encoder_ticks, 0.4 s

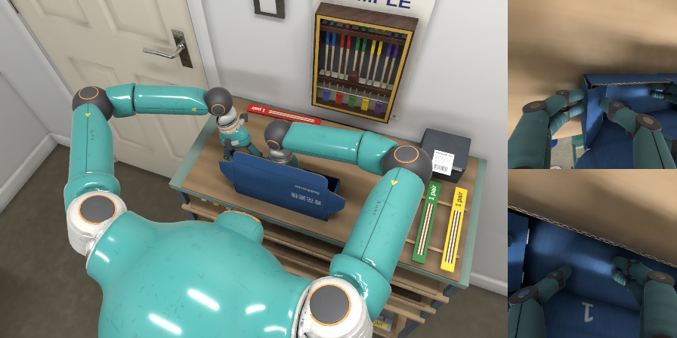R joints 98 33 -86 99 88 -77 154, 409 4 877, 1 0 -100, 39 -92 1, 59, tips 0 -39 146, 12 37 147, -12 37 147. L joints 86 61 -77 108 -82 68 -27, 427 119 903, -7 -26 -96, 2 -97 26, 19, tips 0 17 142, 12 -19 144, -12 -19 144. Torso joints 471. Base. Camera -128 -233 1855, 48 29 -83, 39 -92 -9
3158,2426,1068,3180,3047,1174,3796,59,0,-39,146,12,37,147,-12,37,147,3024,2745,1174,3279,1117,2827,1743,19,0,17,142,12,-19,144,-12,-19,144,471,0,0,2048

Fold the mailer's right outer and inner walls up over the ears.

3147,2421,1059,3174,3037,1183,3796,56,0,-41,146,12,38,147,-12,28,146,3045,2704,1139,3263,1068,2872,1784,3,0,9,142,12,-13,144,-12,-12,144,470,0,0,2048
